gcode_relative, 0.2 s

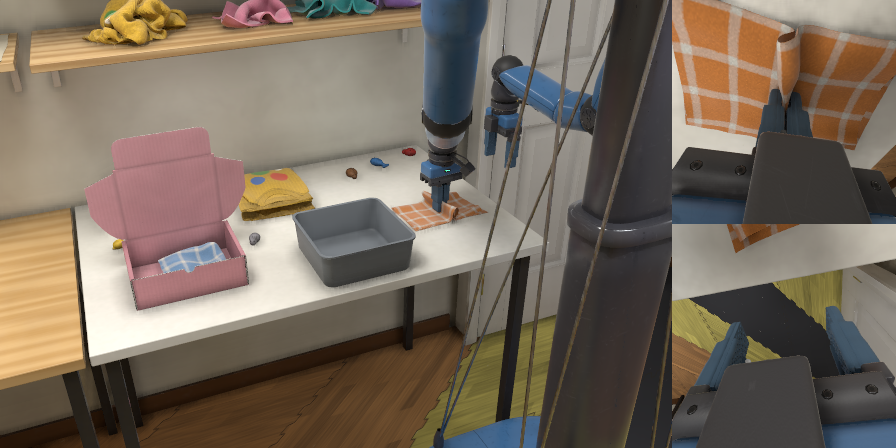R 498 -192 903, 0 0 -100, 100 0 0, 81. L 496 -21 801, 1 0 -100, 8 -100 0, 6. Base. Camera -831 763 1584, 82 -31 -48, -37 -93 -3

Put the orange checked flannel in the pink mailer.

T2 G91 G1 X0.1 Y0.8 Z13.2 A0.0 B0.0 C0.0 S6.7
